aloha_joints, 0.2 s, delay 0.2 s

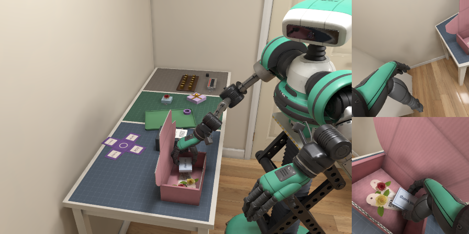R joints 40 21 -61 100 8 -87 70, 484 -22 69, 2 2 -100, 98 -18 1, 50, tips 15 14 124, 24 78 125, 6 79 125, -10 43 56, -22 42 51. L joints -1 52 46 119 64 -103 0, 359 476 316, 0 0 -100, -100 0 0, 96, tips 15 12 123, 21 -106 124, 4 -106 125, -13 -107 122, -28 -104 102. Torso joints 353. Base. Camera 652 959 888, -11 -85 -51, -99 14 -2
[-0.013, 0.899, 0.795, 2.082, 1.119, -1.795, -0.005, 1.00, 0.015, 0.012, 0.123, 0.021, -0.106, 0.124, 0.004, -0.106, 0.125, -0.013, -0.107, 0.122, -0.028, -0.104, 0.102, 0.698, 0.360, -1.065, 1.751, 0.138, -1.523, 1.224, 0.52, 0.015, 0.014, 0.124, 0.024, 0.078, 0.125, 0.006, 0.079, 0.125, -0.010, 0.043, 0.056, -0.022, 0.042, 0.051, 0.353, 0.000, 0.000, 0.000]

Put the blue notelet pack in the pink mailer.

[-0.012, 0.899, 0.796, 2.082, 1.120, -1.796, -0.004, 1.00, 0.015, 0.012, 0.123, 0.021, -0.106, 0.124, 0.004, -0.106, 0.125, -0.013, -0.107, 0.122, -0.028, -0.104, 0.102, 0.669, 0.358, -1.107, 1.676, 0.099, -1.431, 1.264, 0.37, 0.016, 0.025, 0.123, 0.023, 0.073, 0.125, 0.006, 0.074, 0.125, -0.010, 0.042, 0.056, -0.021, 0.042, 0.051, 0.352, 0.000, 0.000, 0.000]
